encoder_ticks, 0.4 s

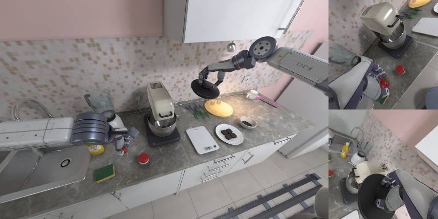R joints 115 66 -100 93 -60 56 155, 585 -284 1375, 15 17 -97, 65 72 23, 42, tips 15 18 124, 21 74 125, 4 77 125, -12 69 122, -27 70 110. L joints 95 48 -95 137 65 -82 82, 404 123 1199, -17 3 -98, -97 15 18, 26, tips 15 -25 124, 21 -67 125, 4 -66 125, -12 -61 122, -28 -63 109. Torso joints 905. Base. Head -8 40. Camera 134 -10 1626, 76 -11 -64, -14 -99 0
3360,2802,907,3107,1369,2681,3814,42,15,18,124,21,74,125,4,77,125,-12,69,122,-27,70,110,3133,2599,969,3606,2791,1110,2981,26,15,-25,124,21,-67,125,4,-66,125,-12,-61,122,-28,-63,109,905,0,0,2048,1956,2503

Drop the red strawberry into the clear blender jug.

3358,2802,908,3104,1372,2682,3809,27,17,57,111,20,50,118,4,63,121,-12,64,121,-27,70,110,3133,2595,969,3603,2792,1109,2981,12,16,-30,123,20,-64,124,4,-63,124,-12,-61,122,-28,-64,109,905,-10,72,2065,1956,2503
